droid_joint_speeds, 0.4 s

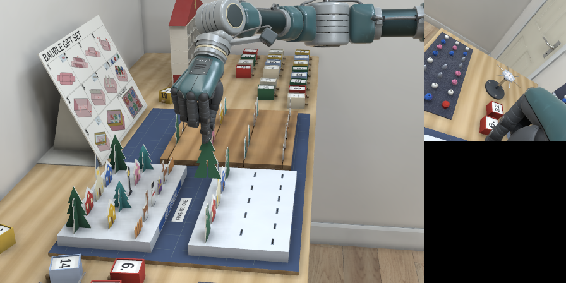R joints 88 3 -73 57 96 -62 -23, 632 197 219, 1 13 -99, 30 95 12, 0, tips 15 37 124, 17 49 125, 7 45 63, -10 43 56, -22 41 51. Torso joints 664. Base. Camera 498 1237 654, 11 -91 -39, -99 -11 -2

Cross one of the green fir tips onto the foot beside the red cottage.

[-0.04, -0.14, -0.13, -0.22, 0.21, 0.08, -0.29, 1.00, 0.000, 0.000, 0.000, 0.001, -0.002, -0.003, 0.000, 0.000, 0.000, 0.000, 0.000, 0.000, 0.000, 0.000, 0.000, 0.017, 0.000, 0.000, 0.000]
